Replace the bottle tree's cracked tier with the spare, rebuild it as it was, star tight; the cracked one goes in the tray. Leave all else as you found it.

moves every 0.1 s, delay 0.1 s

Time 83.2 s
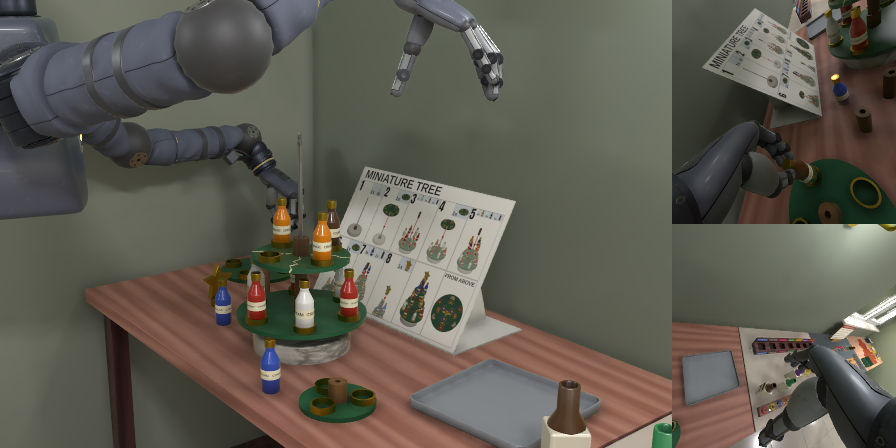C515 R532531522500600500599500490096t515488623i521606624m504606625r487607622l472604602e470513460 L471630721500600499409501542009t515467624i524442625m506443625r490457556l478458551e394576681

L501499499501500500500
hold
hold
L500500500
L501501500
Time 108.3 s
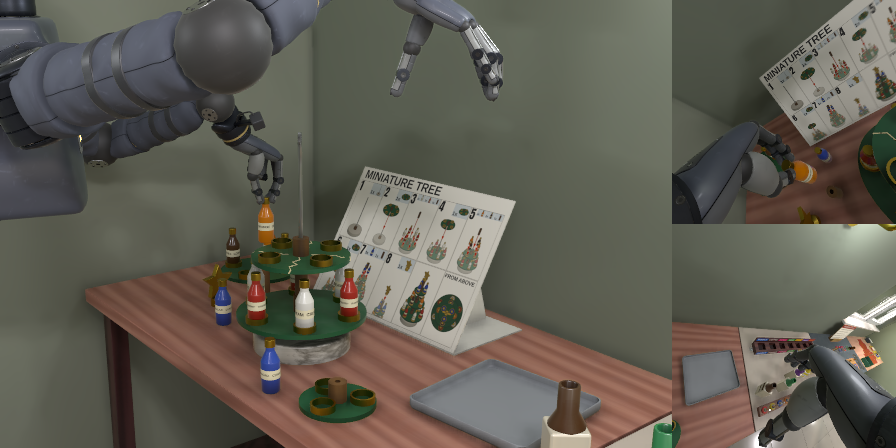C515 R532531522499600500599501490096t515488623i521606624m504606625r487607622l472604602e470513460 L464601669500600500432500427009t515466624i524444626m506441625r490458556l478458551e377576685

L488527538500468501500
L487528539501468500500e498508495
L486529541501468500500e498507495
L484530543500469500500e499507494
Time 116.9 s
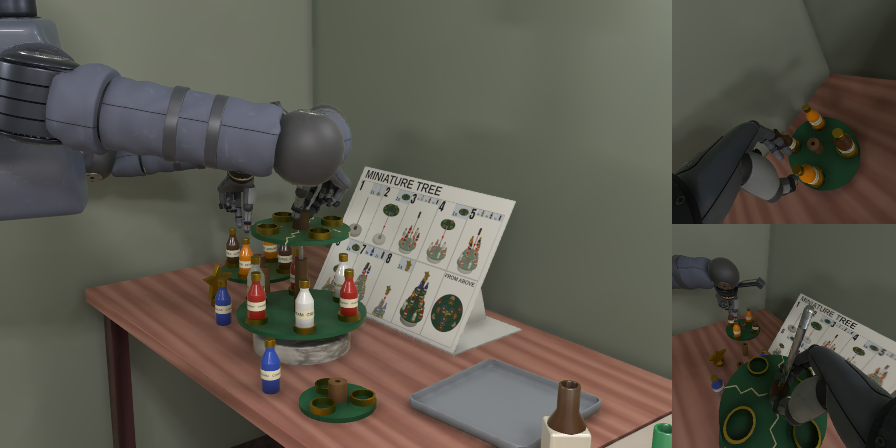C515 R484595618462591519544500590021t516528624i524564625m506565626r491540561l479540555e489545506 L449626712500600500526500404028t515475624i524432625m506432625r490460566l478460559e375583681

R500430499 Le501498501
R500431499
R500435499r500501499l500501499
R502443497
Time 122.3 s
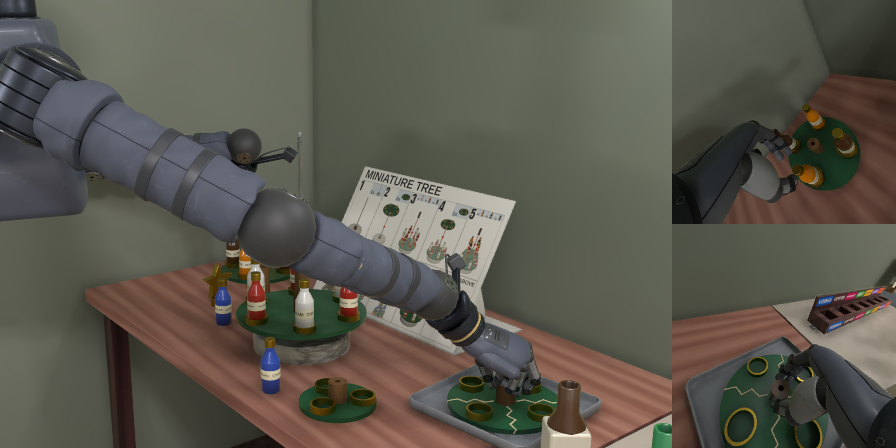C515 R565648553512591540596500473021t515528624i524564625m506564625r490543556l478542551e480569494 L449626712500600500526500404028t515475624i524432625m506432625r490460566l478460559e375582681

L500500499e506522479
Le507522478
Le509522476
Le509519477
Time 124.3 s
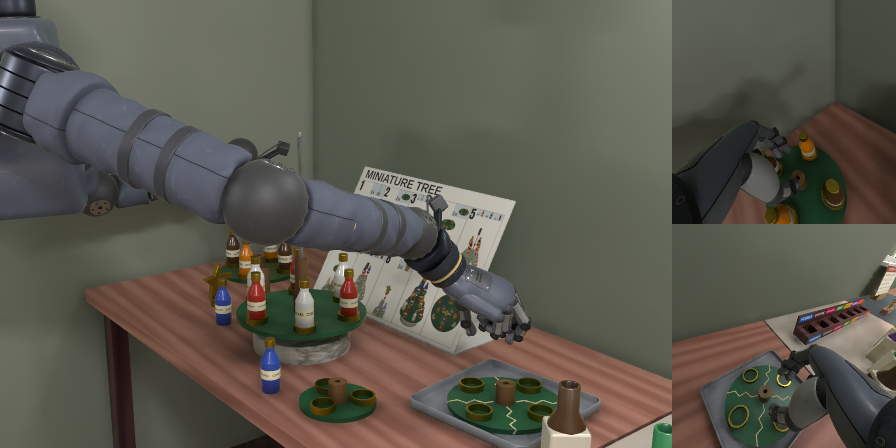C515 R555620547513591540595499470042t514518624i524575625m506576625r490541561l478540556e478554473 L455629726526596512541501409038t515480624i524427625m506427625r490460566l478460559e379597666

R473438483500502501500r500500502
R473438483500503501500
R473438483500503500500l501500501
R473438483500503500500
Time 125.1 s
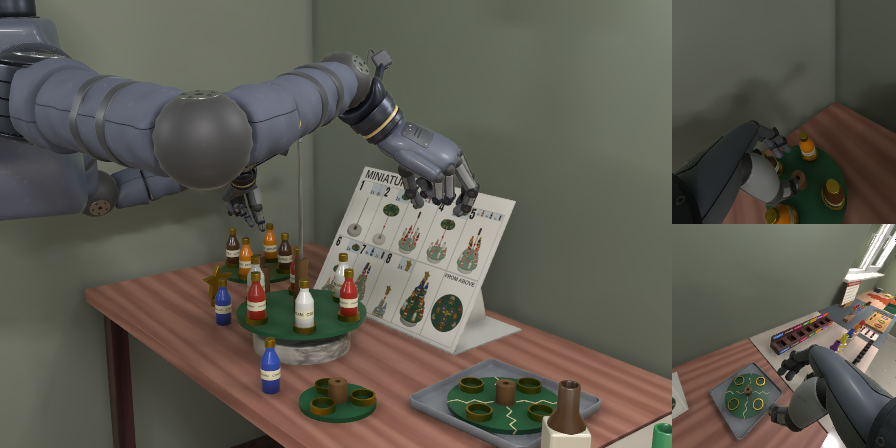C515 R532567533517590539592499462042t514518624i524575625m506576625r490540566l478539559e465534451 L455629727526596512541501409038t515480624i524427625m506427625r490460566l478460559e379597666

R474437483e490480492
R474437484500502501500
R474439484500502501500
R476443485500502500500
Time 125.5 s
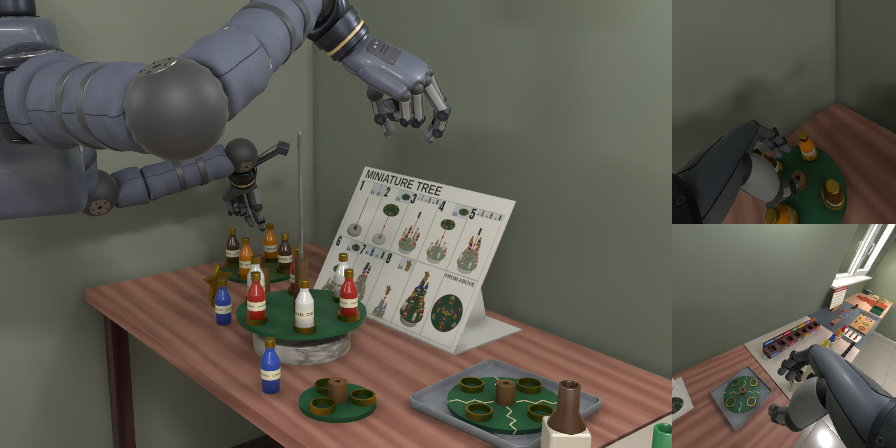C515 R521540525518590539591500458042t514518624i524575625m506576625r490540566l478539560e460527447 L455629727526596512541501409038t515480624i524427625m506427625r490460566l478460559e379597666

R482456488
R488472493
R494486497
hold
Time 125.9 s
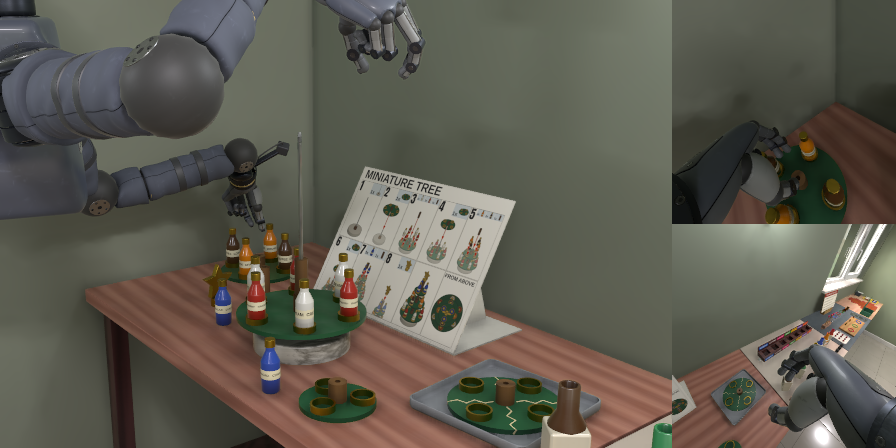C515 R513522520519590538590500456042t514518624i524575625m506576625r490540566l478539560e460522447 L455629727526596512541501409038t515480624i524427625m506427625r490460566l478460559e379597666

hold
hold
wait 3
R500501499
hold
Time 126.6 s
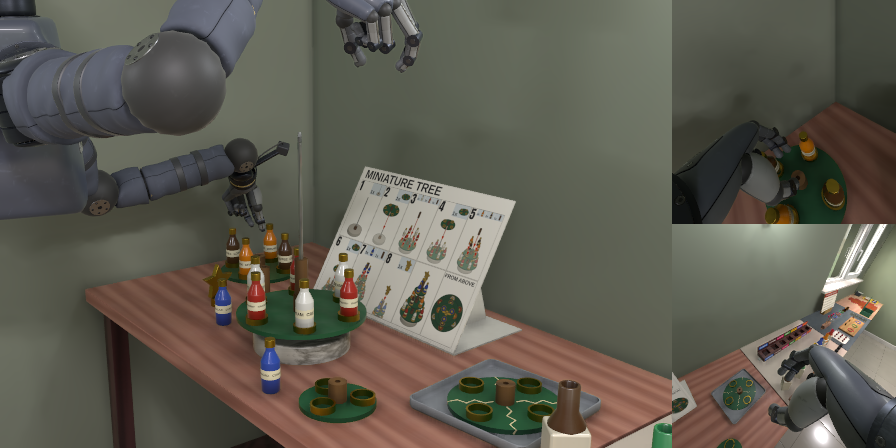C515 R512520520519590538590500456042t514518624i524575625m506576626r490540566l478539560e460521448 L455629727526596512541501409038t515480624i524427625m506427625r490460566l478460559e379597666

hold
R500500500
hold
L500504500
L500510500
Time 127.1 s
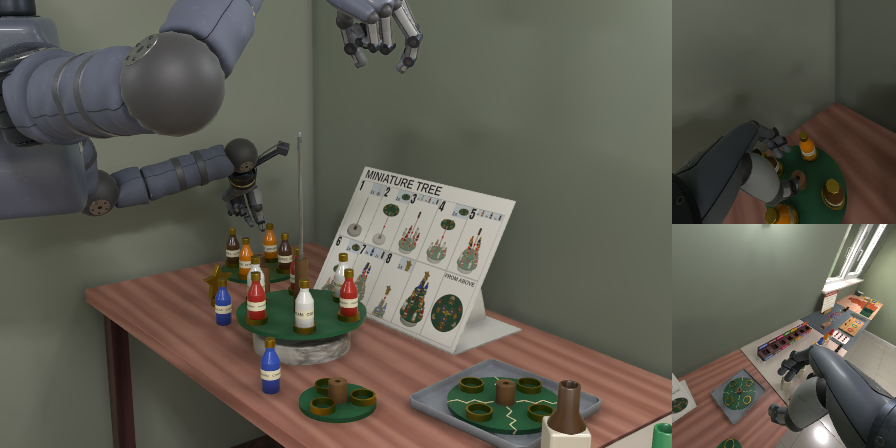C515 R512521520519590538590500456042t514518624i524575625m506576626r490540566l478539560e460522447 L455629727526596512541501409038t515480624i524427625m506427625r490460566l478460559e379597666

L499517500
L499524500
L500528500
L500528500
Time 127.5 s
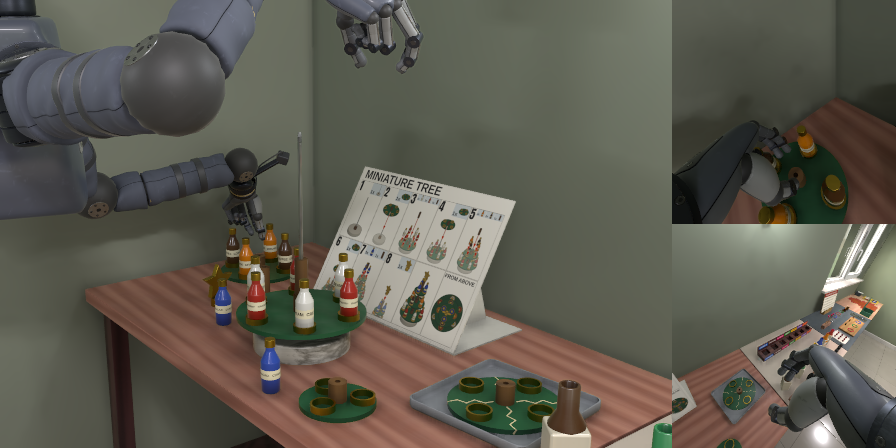C515 R512521520519590538590500456042t514518624i524575625m506576626r490540566l478539560e460522448 L455634727526596512541500409038t515480624i524427625m506427625r490460566l478460559e379598664

L500525500
L500520500
L500513500
hold
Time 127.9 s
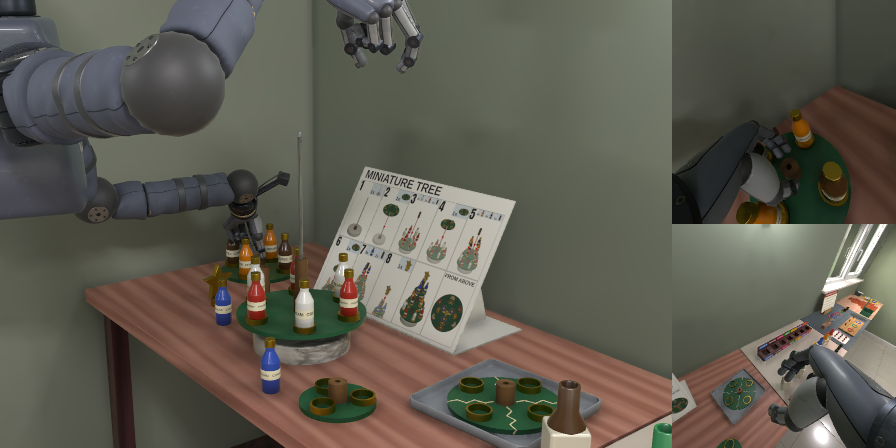C515 R512521520519590538590500456042t514518624i524575625m506576625r490540566l478539560e460522448 L455647727526596512541500409038t515480624i524427625m506427625r490460566l478460559e380600661

hold
hold
L500500500t500494500i500505500m500504500
L500501500499500500500
L500502500t500494500i500506500m500504500
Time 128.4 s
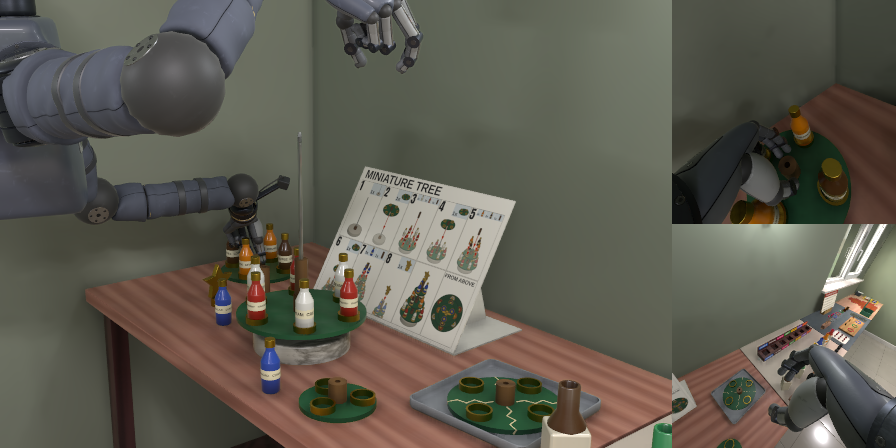C515 R512521520519590538590500456042t514518624i524575625m506576625r490540566l478539560e460522448 L455648727526596512541501409037t515479624i524427625m506427625r490460566l478460559e380600661

Lt500495500i500506500m500504500
L500501500t500501500i500506500m500504501
L499501500i500503500m500504501
Li499500500m500505500
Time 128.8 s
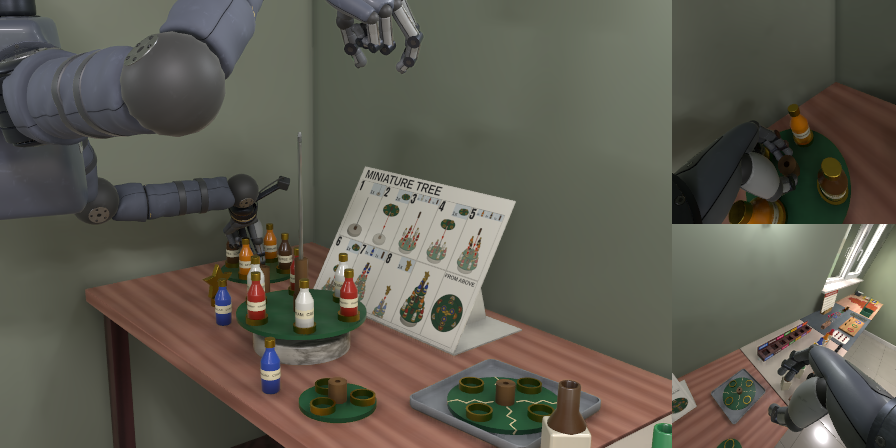C515 R512521520519590539590500456042t514518624i524575625m506576625r490540566l478539560e460522448 L455649727526596512541500409025t515474625i524435626m506433625r490460566l478460559e380600661

L500501500t500493499i499505499m500502499
Lt501483496i499509497m500506497r500500498l501500498
Lt502480494i499511496m500508496r500500497
Lt502481495i498510497l501500497
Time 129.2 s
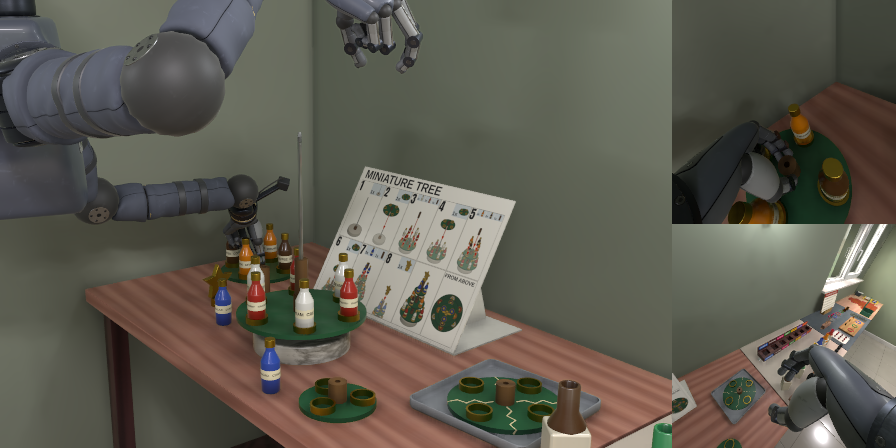C515 R512521520519590538590500456042t514518624i524575625m506576625r490540566l478539560e460522448 L455649727526596512541500409023t515474624i524436626m506435625r490460565l479460559e380600661

Li498511497m499508497r500500497
L500498500r500500497l501500498
L500490500l500500498
L501480498500501499500r500499497l500500498
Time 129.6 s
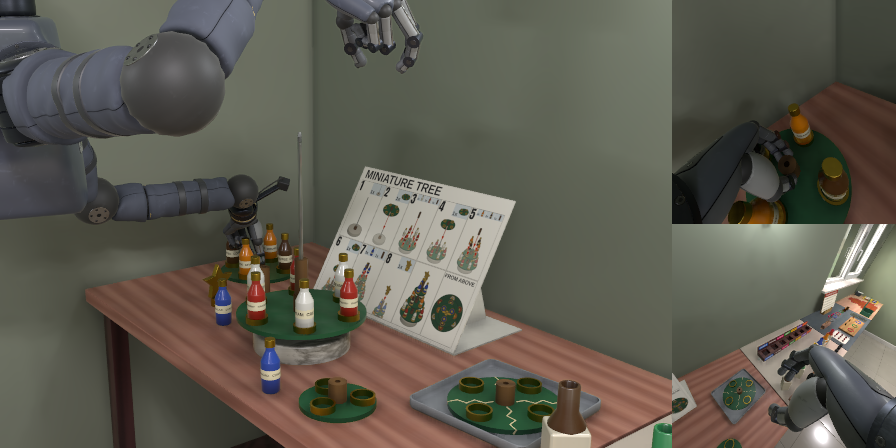C515 R512521520519590538590500456042t514518624i524575625m506576625r490540566l478539560e460522448 L455649727526596511541500409022t515473624i524436626m506436625r490460561l479460556e380600661

L504468491501505499500t503479493i498512496m500509496l500500498
L505459480501509500500t503477493i498514496m500510496r500499497l500499498
L507455472500513500500t503474491i497515495m500511495l500499498e488498506
L510455468500516500500r500499498e489496508
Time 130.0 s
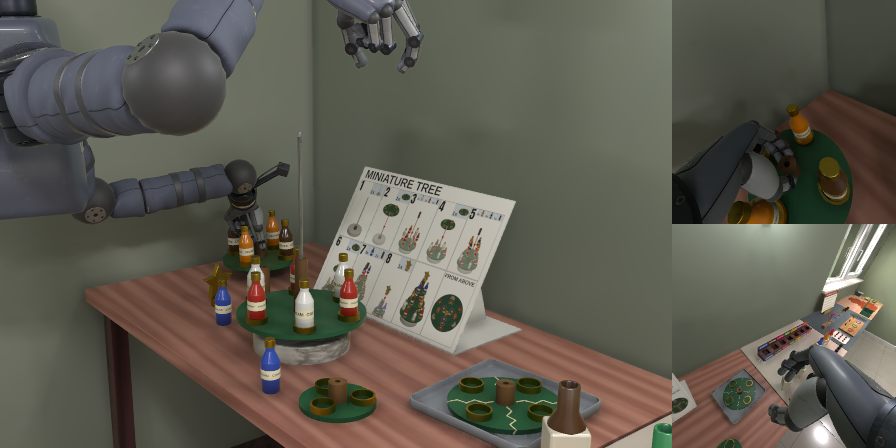C515 R512521520519590538590500456042t514518624i524575625m506576625r490540566l478539560e460522448 L456638722527596510535500406021t515472624i525436626m506436625r490459558l478460553e377600662

L511455467500518500500l500499499e491495509
L510455467500520500500r500499499l500499499e493494509
L509455468500522500500e495492511
L509455467500523500500e498491512
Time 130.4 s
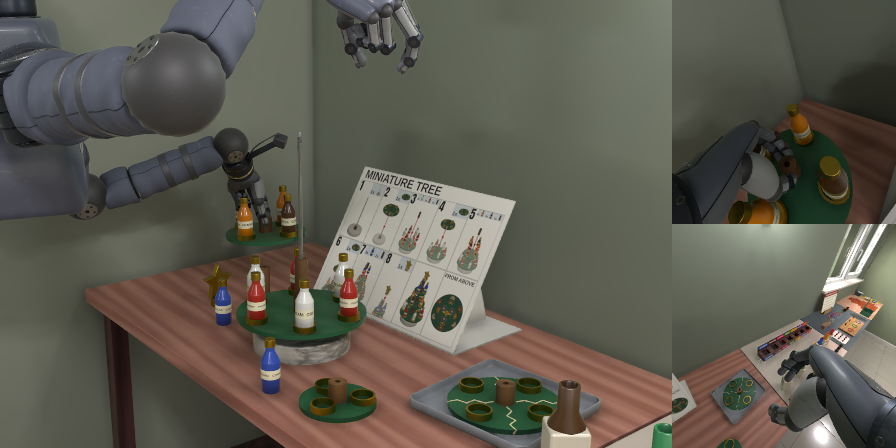C515 R512521520519590538590500456042t514518624i524575625m506576625r490540566l478539560e460522448 L461619708529596503509500400021t514472624i524436626m506436625r490458556l478459551e373598665

L510455468500524500500e501489513
L509456469499524500500e504488514
L509457470499524500500e506487514
L508458470500525499500e509487513
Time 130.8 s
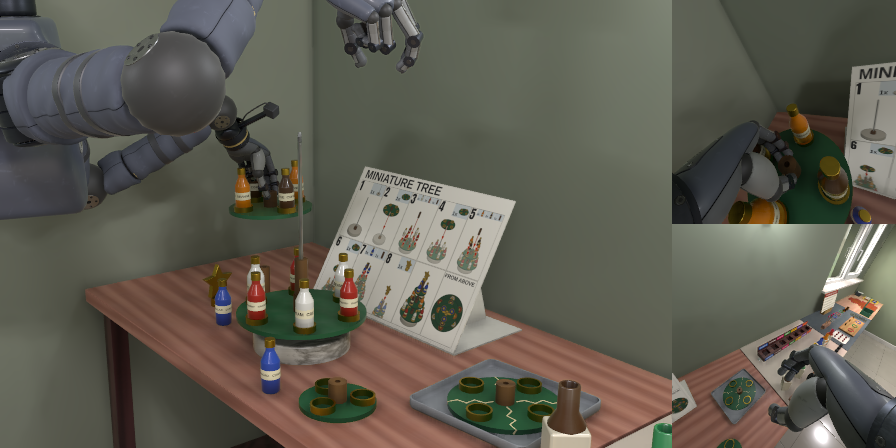C515 R512521520519590538590500456042t514518624i524575625m506576625r490540566l478539560e460522448 L464601694528596493475500403021t514472624i524436626m506436625r490458556l478458551e373594670

L508458471500525499500e512487513
L508459471499524500500e516486512
L508459471499524500500e520484511
L507459470500524500500
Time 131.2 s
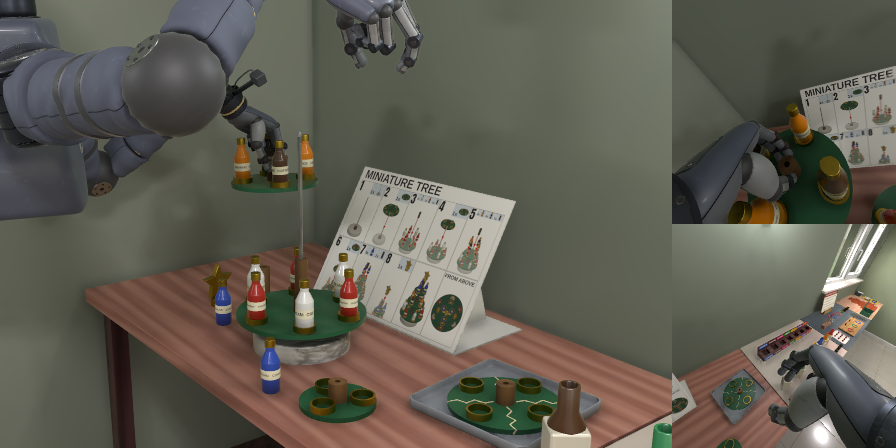C515 R512521520519590538590500456042t514518624i524575625m506576625r490540566l478539560e460522448 L468584681524596483442500418021t514472624i524436626m506436625r490458556l478458551e379588676

L507460469500525500500
L508460468500525499500e520473516
L508460466499524499500e514462523
L507460466499524500500e516459521
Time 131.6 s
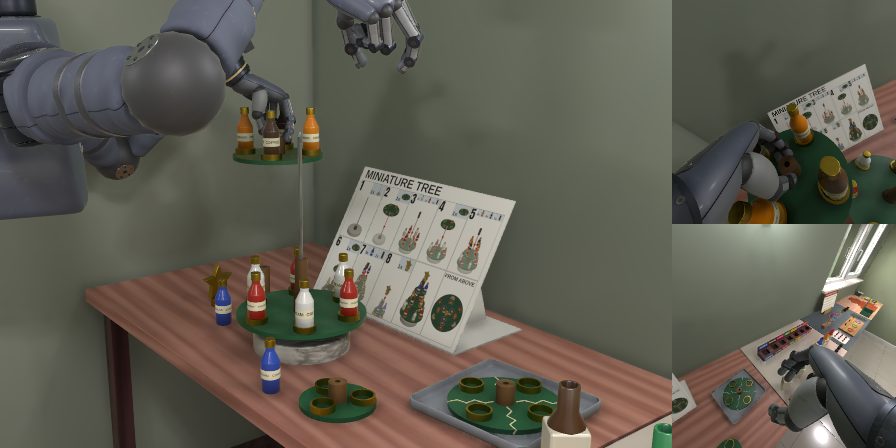C515 R512521520519590538590500456042t514518624i524575625m506576625r490540566l478539560e460522448 L471568667516596476417500445021t514472624i524436626m506436625r490458556l478458551e388579681

L507461463499524500500t504474491m500510496r500499499e524466511
L508463459499523500500e528469505
L509467455499522500500e531473499
R500500499 L510472452500521499500e531474496
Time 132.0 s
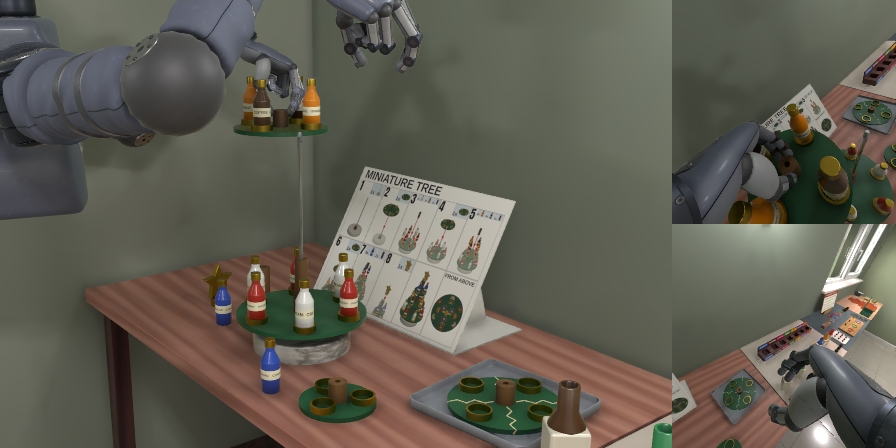C515 R512521520519590538590500456042t514518624i524575625m506576625r490540566l478539560e460522448 L474552651506596472403500477021t514472624i524436626m506436625r490457556l478458551e398564686

L511480450500519499500e533481490
L512488451499517500500e534490484
L512497457499514500500
L512503466499510500500
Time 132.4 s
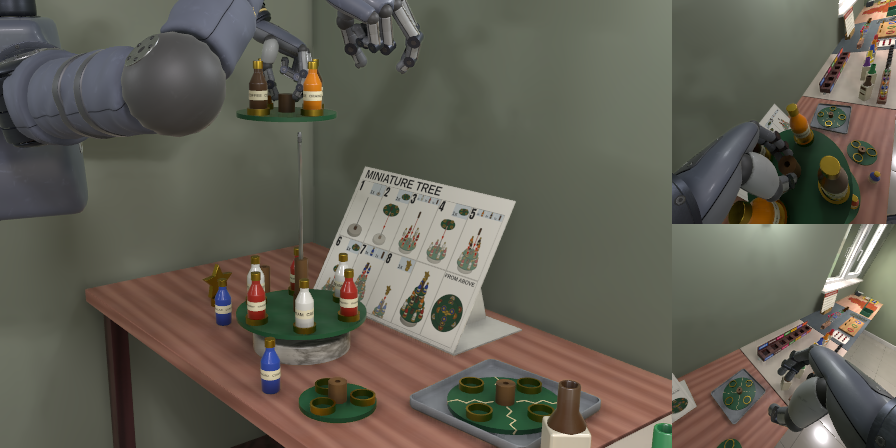C515 R512521520519590538590500456042t514518624i524575625m506576625r490540566l478539560e460522448 L478544630498596471400500506021t515472624i524436626m506436625r490457555l478458551e412556682

L510506476499507500500
L508507486500505499500
L504504494500502499500
hold
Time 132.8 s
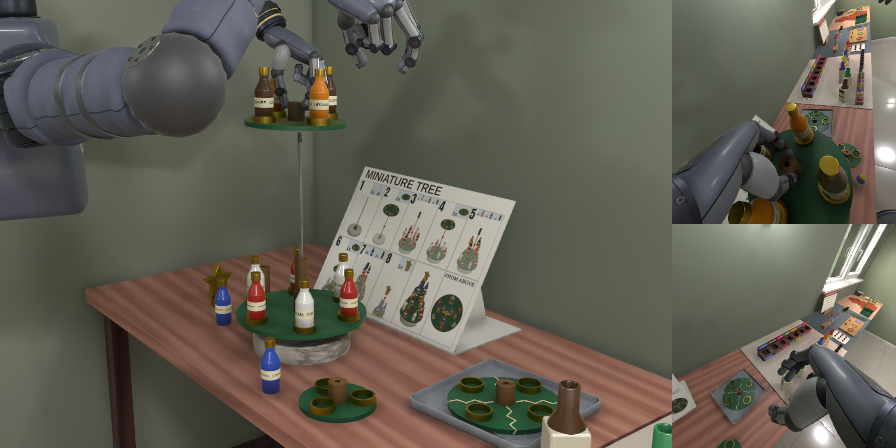C515 R513521520519590538590500456042t514518624i524575625m506576625r490540566l478539560e460522448 L482547619494596472402500518021t515472624i524436626m506436625r490457555l478458551e419557676

hold
hold
L500498500
hold
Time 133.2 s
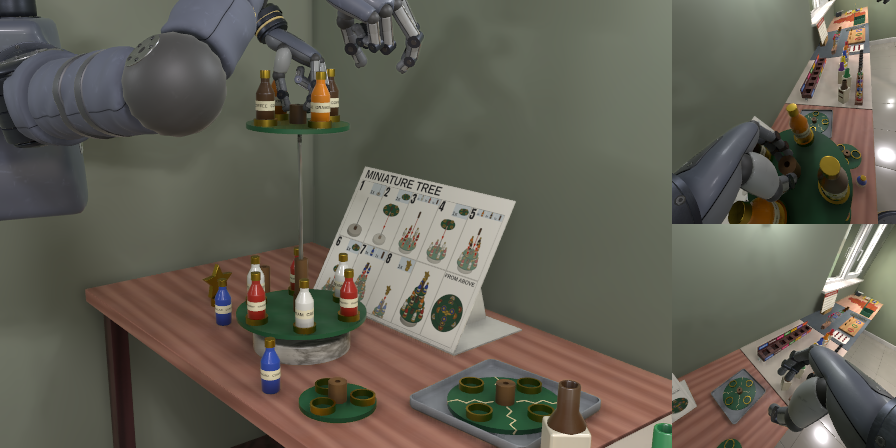C515 R512521520519590538590500456042t514518624i524575625m506576625r490540566l478539560e460522448 L483547619495596471402500519021t514472624i524436626m506436625r490457555l478458551e419557676

L500499500
L501500501
L501502501
L500503500
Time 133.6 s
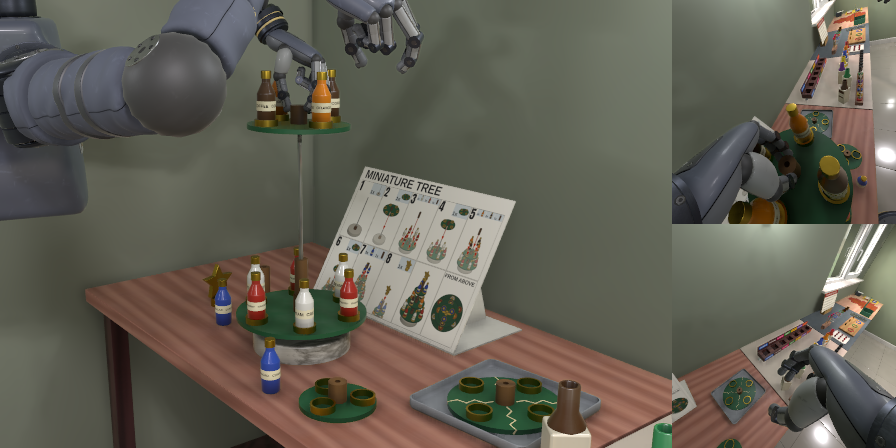C515 R512521520519590538590500456042t514518624i524575625m506576625r490540566l478539560e460522448 L483548619495596471402500519021t515472624i524436626m506436625r490457555l478458551e419558676

L499503500
L499503500
L499503500i498516494m500509497
L499504500
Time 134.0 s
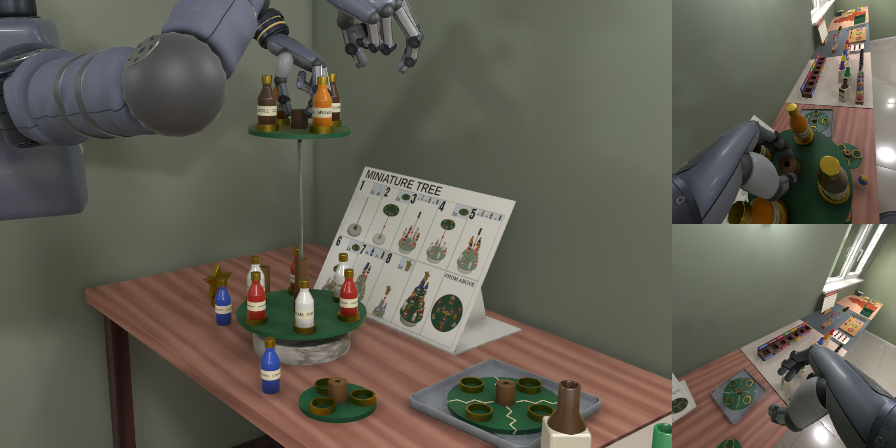C515 R513521520519590538590500456042t514518624i524575625m506576625r490540566l478539560e460522448 L483549619495596471402500519021t514472624i524436626m506436625r490457555l478458551e418559676

L500504500
L500504500
L499503500
L499503500
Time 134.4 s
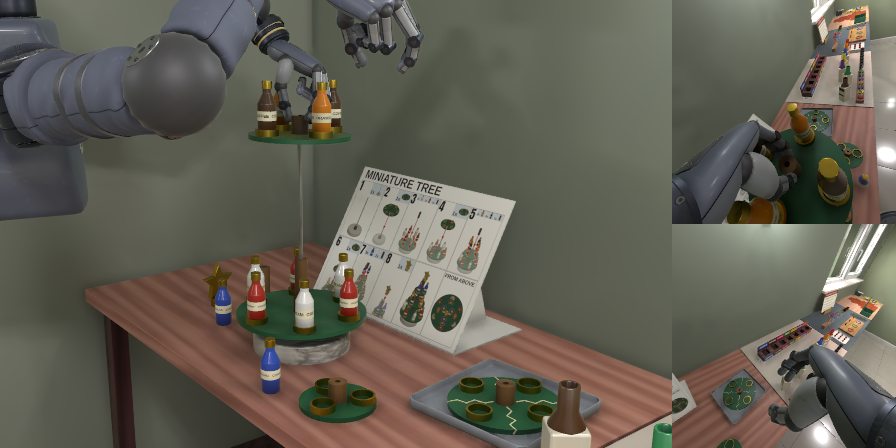C515 R512521520519590538590500456042t514518624i524575625m506576625r490540566l478539560e460522448 L484552619495596471402500519021t514472624i524437626m506436625r490457555l478458551e417560676

L499503500
L499504500
L499503500
L500498500
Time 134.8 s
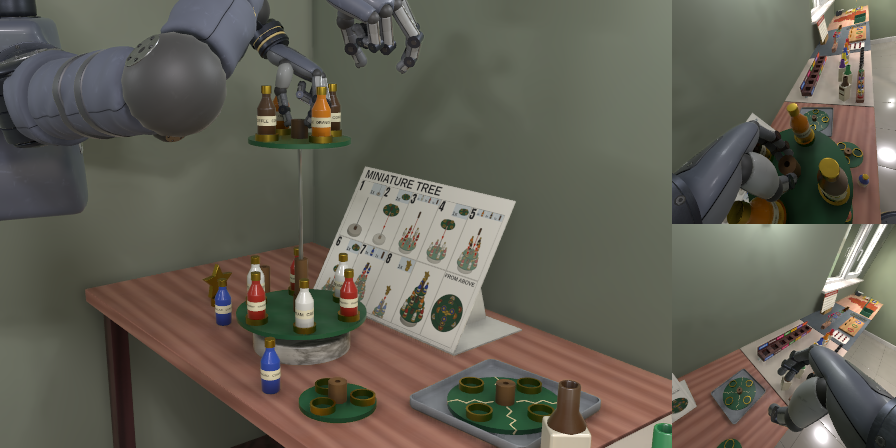C515 R512521520519590538590500456042t514518624i524575625m506576625r490540566l478539560e460522448 L483554619495596471402500519021t514472624i525437626m506436625r490457555l478458551e416562676

hold
Lt505474490
hold
hold
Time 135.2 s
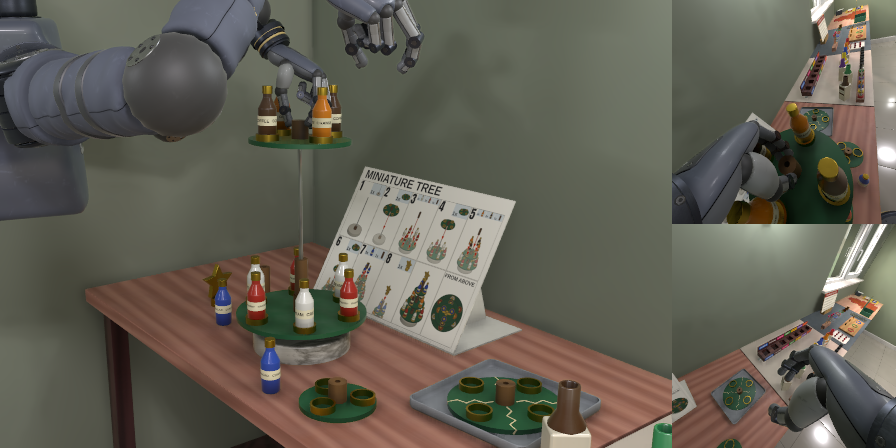C515 R513521520519590538590500456042t514518624i524575625m506576625r490540566l478539560e460522448 L484554619495596471402500519021t514472624i525437626m506436625r490457555l478458551e416561676

hold
L500499500
L501500500
L500500501
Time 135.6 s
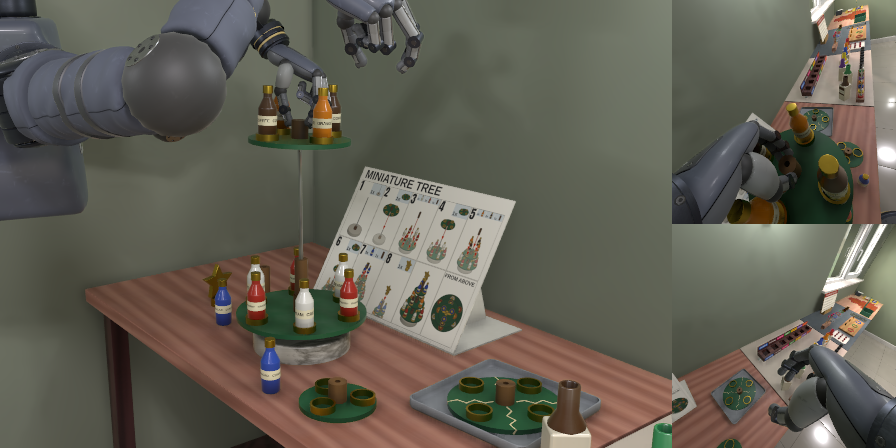C515 R512521520519590538590500456042t514518624i524575625m506576625r490540566l478539560e460522448 L484554619495596471402500519021t515472624i525436626m506436625r490457555l478458551e416561676

L499499501
L498499500
hold
L498498499
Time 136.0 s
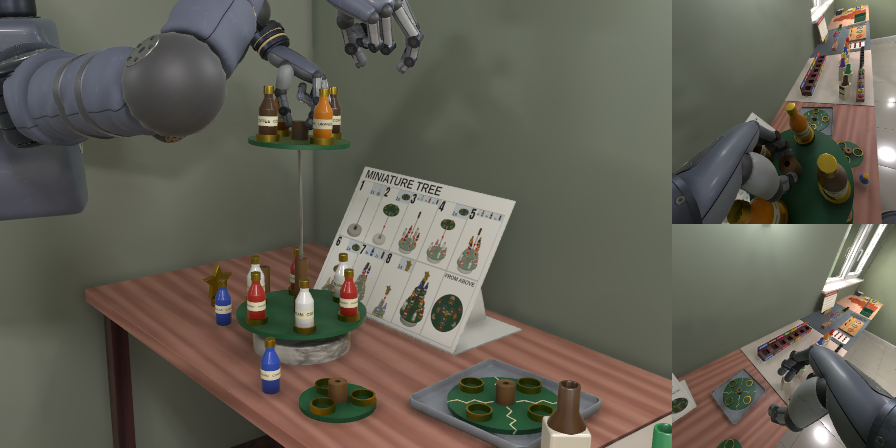C515 R512521520519590538590500456042t514518624i524575625m506576625r490540566l478539560e460522448 L484555619495596471402500519021t515472624i525436626m506436625r490457555l478458551e416562676

L499498498
L500498498
L501499499
L500500500
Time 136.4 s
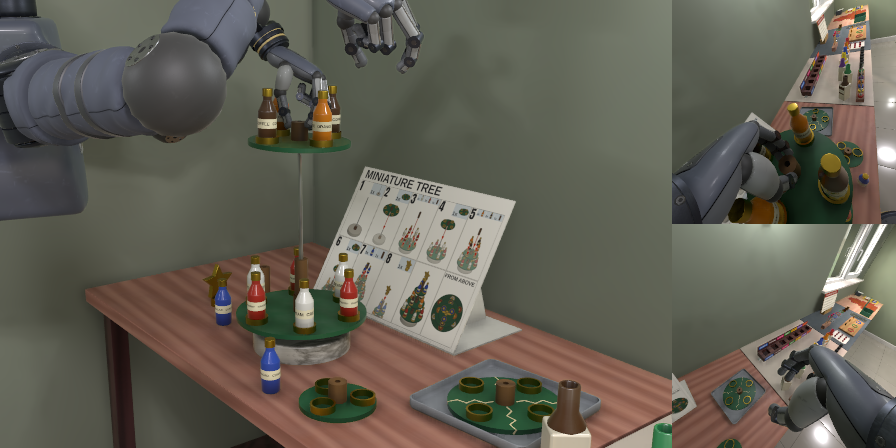C515 R512521520519590538590500456042t514518624i524575625m506576625r490540566l478539560e460522448 L483555619495596471402500519021t515472624i525436626m506436625r490457555l478458551e416562676

L499501500
hold
hold
hold
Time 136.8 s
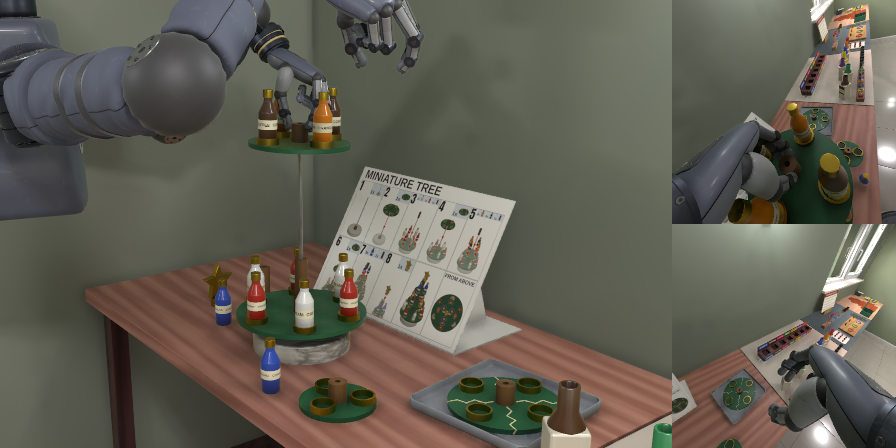C515 R512521520519590538590500456042t514518624i524575625m506576625r490540566l478539560e460522448 L484555619495596471402500519021t515472624i525436626m506436625r490457555l478458551e416562676

hold
hold
L498498500
Lt504475491i497517493
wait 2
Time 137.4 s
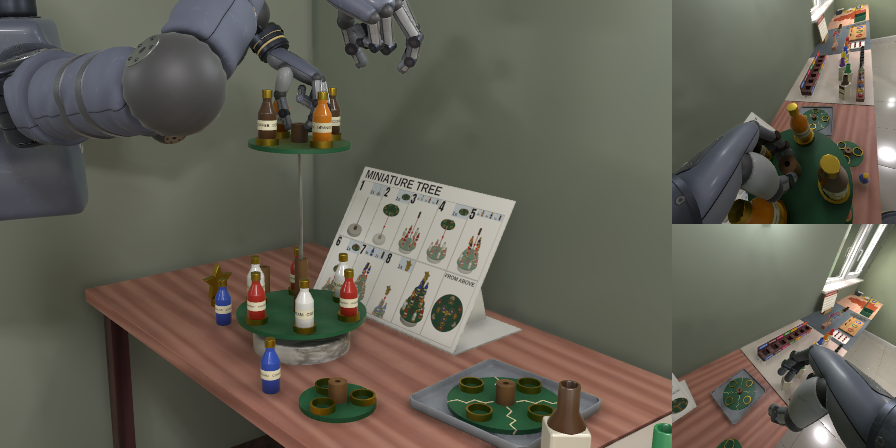C515 R513521520519590538590500456042t514518624i524575625m506576625r490540566l478539560e460522448 L483555619495596471402500519021t515472624i525436626m506436625r490457555l478458551e416562677

L499507499
L499517499
L498533499
L498544499
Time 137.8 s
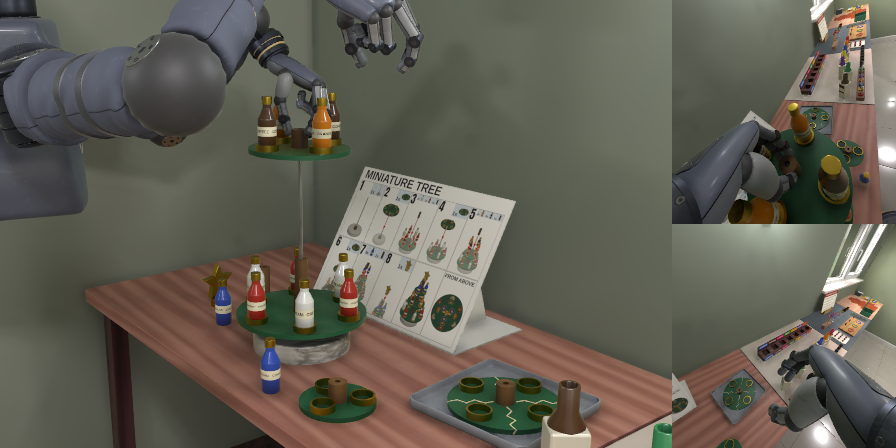C515 R512521520519590538590500456042t514518624i524575625m506576625r490540566l478539560e460522448 L483559619495596471402500519021t515472624i525436625m506436625r490457555l478458551e414565677

L499552499
L499553499
L498554499
L499553499
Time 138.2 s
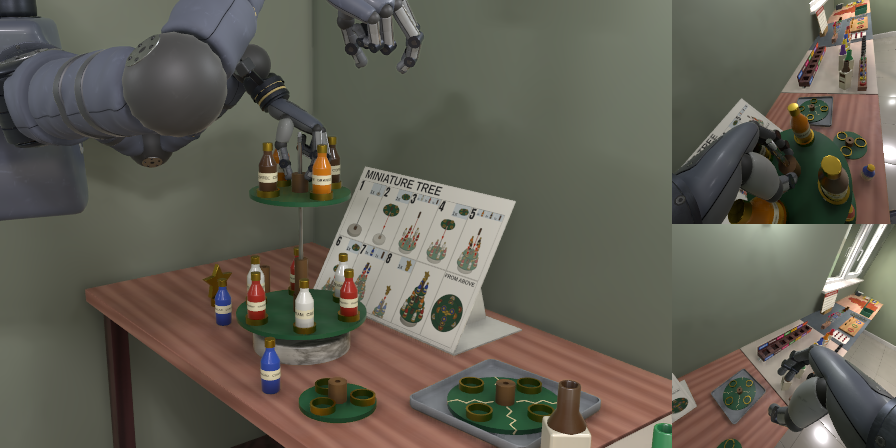C515 R513521520519590538590500456042t514518624i524575625m506576626r490540566l478539560e460522448 L483581619495596471402500519021t515472624i525436625m506436625r490457555l478458551e405576676

L499549499
L499544499
L499530499
L499516499
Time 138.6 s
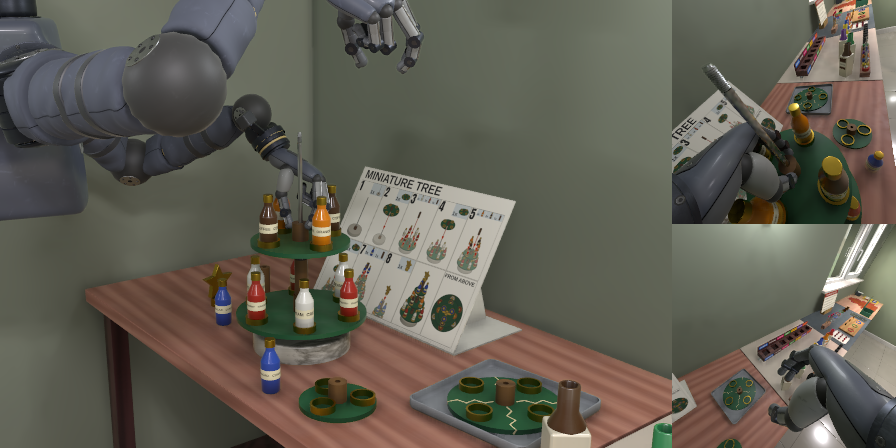C515 R513521520519590538590500456042t514518624i524575625m506576625r490540566l478539560e460522448 L483602619495596471402500519021t515472624i525436625m506436625r490457555l478458551e396584674

L499505499
hold
hold
L499499499t504480494i497513496m500507498
L499498499t501493499i499504499m500502499
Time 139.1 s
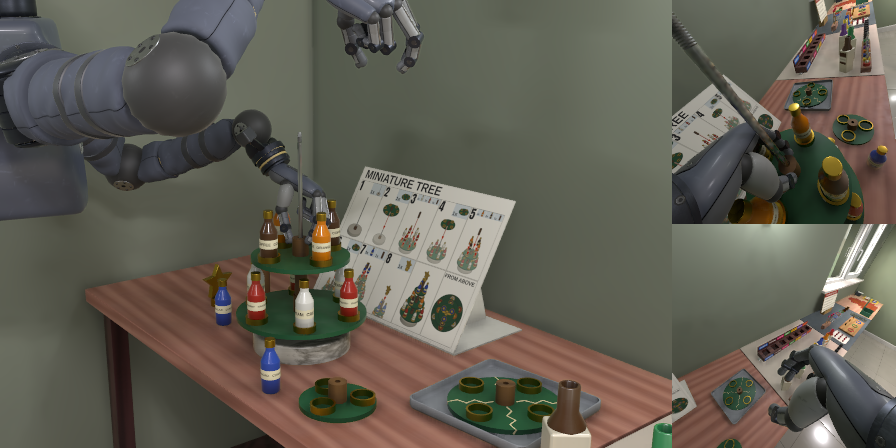C515 R513521520519590538590500456042t514518624i524575625m506576625r490540566l478539560e460522448 L483607619495596472402500519021t515472624i525436625m506436625r490457555l478458551e394586673

L499497499t500501500i500499500m500499500
L499496499t500502500i500498500m500498500
L499492499t500503500i500497500m500497500
L499486500t500504500i500496500m500497500
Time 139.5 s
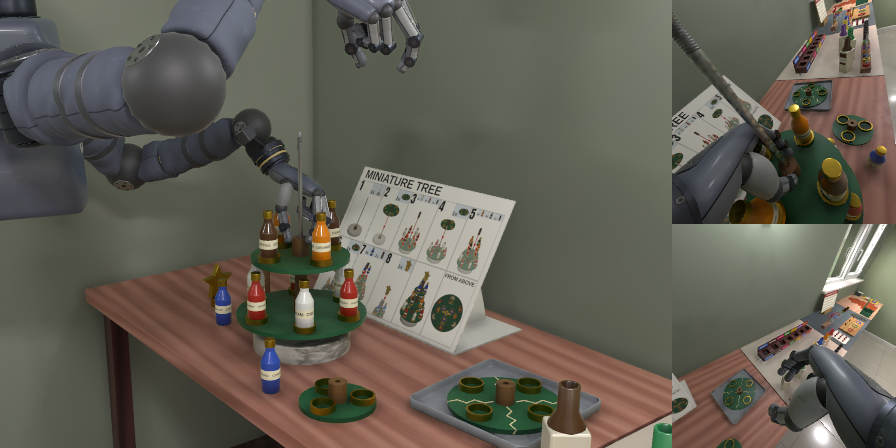C515 R512521520519590538590500456042t514518624i524575625m506576625r490540566l478539560e460522448 L483606618495596471402500519025t515474624i525434626m506434626r490457555l478458551e394585673

L500474501t500507500i500492500m500492500r500502504l501502504
L500465501t500505500r500501503l500501503
L500462500i499496500m500496500r500502506l501502505
L501465503r500501504
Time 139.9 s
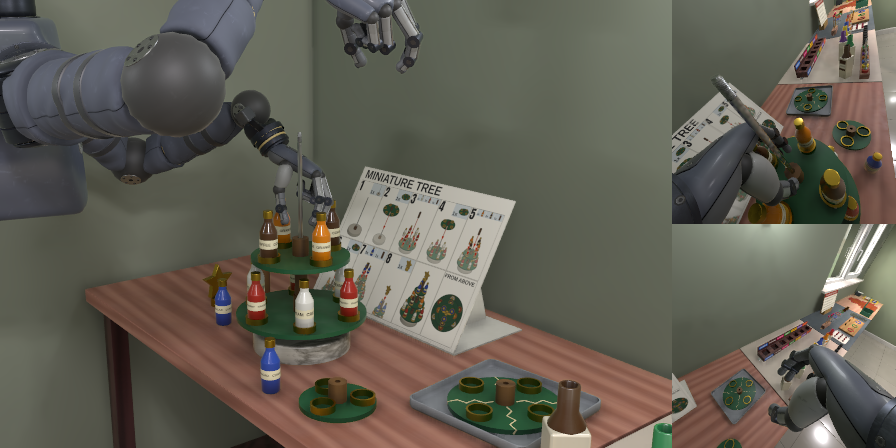C515 R512521520519590538590500456042t514518624i524575625m506576625r490540566l478539560e460522448 L483598618495596471402501518037t515479624i525428626m506428626r490459558l478460553e398582675

L506474517500503501500l500500503
L510486534500507501500r500500502l500500503
L508502549499511500500r500500502l500500502
L501517555499514500500r500500502
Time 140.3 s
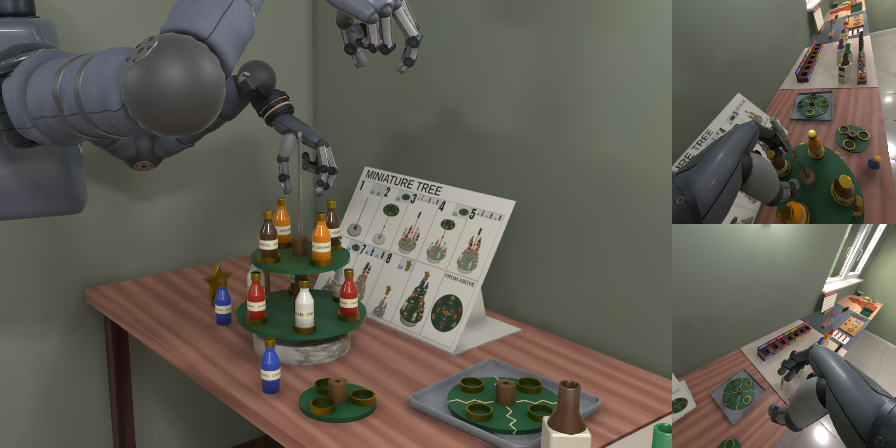C515 R512521519519590539590500456042t514518624i524575625m506576625r490540566l478539560e460522448 L484585623494596472402500522040t514481624i524426626m506425626r490460562l478461557e402576678

L490531551499516500500r500500502l500500501
L480540542499518500500
L473547532499519500500
L470550526499519500500
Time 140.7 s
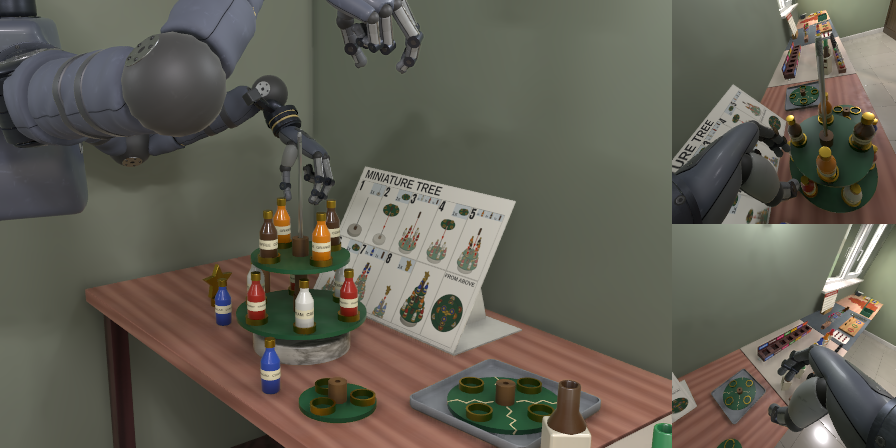C515 R512521520519590538590500456042t514518624i524575625m506576625r490540566l478539560e460522448 L481596647486595472411500545041t514481624i524426626m506425626r490460565l478461559e393575682

L470553521500519501500
L471554517500518501500
L473554513500516500500
L476550511500513500500
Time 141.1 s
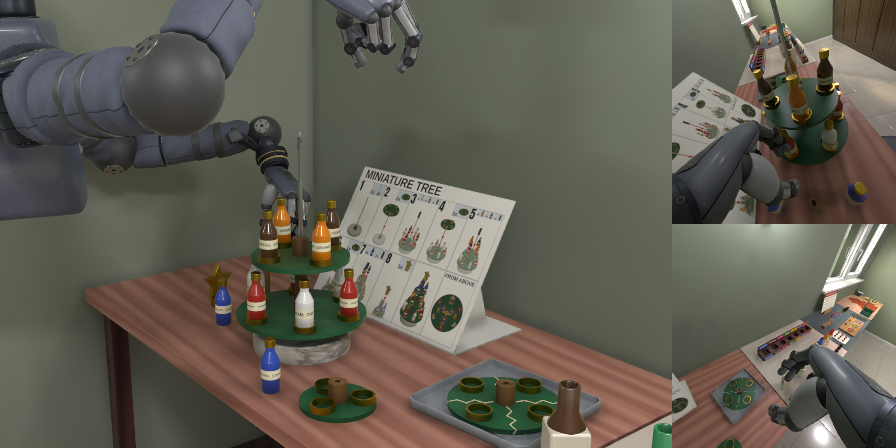C515 R512521520519590539590500456042t514518624i524575625m506576625r490540566l478539560e460522448 L469619656478595476426500568041t514481624i524426626m506425626r490460565l478461560e385579682

L483538508500509500500
L490524505500505500500
L496511503
hold
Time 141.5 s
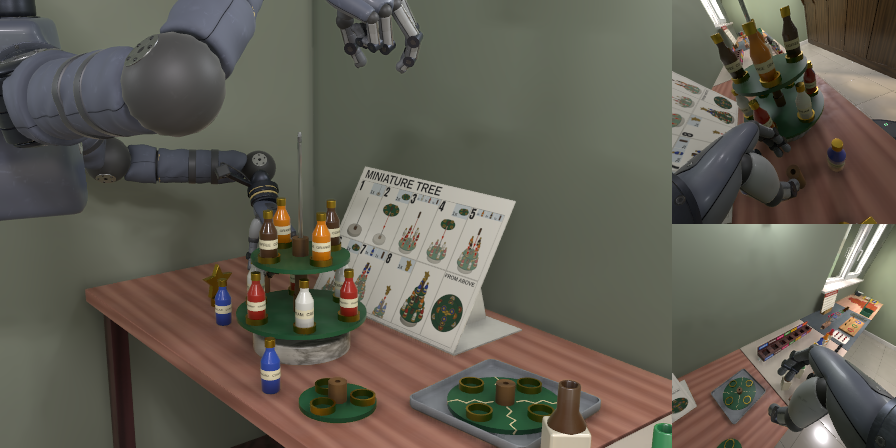C515 R512521520519590538590500456042t514518624i524575625m506576626r490540566l478539560e460522448 L461635660475594479436501577041t514481624i524426626m506425626r490460565l478461560e383583679

L500500500
hold
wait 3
L501500501
hold
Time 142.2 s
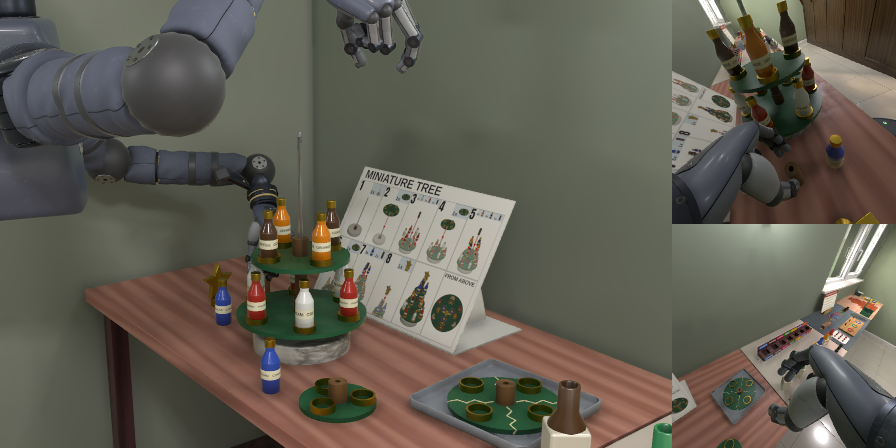C515 R512521520519590538590500456042t514518624i524575625m506576625r490540566l478539560e460522448 L460636660475595479437501577041t514481624i524426626m506425626r490460565l478461560e383583679

hold
hold
L499505499t501495500i500506500m500506500
L498510498
L499514498t500495500i500506500m500506500
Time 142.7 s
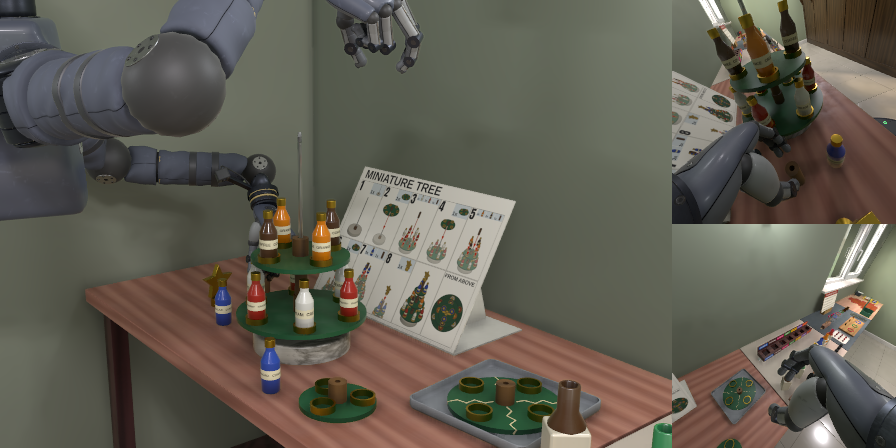C515 R512521520519590538590500456042t514518624i524575625m506576625r490540566l478539560e460522448 L461637661475595479437501577038t515480624i524427626m506427626r490460565l478461560e383584679

L500515499t500496500i500506500m500506500
L500511500t500496500i500506500m500506500
L500506500t500496500i500507499m500506499
Lt500496500i500507499m500506499
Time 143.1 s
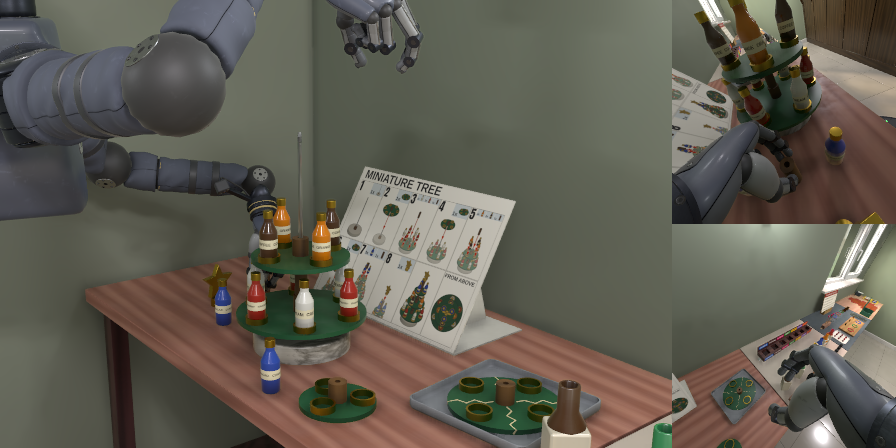C515 R512521520519590538590500456042t514518624i524575625m506576625r490540566l478539560e460522448 L460643660475594479437501577024t515474624i524436626m506435626r490460565l478461560e384585677

Lt500495500i500506500m500506500
Lt500497500i499500500m500501500
Lt501491498i499501499m500502499r500500499l501500499
Lt501486496i499504498m499504497r500500497l501500497
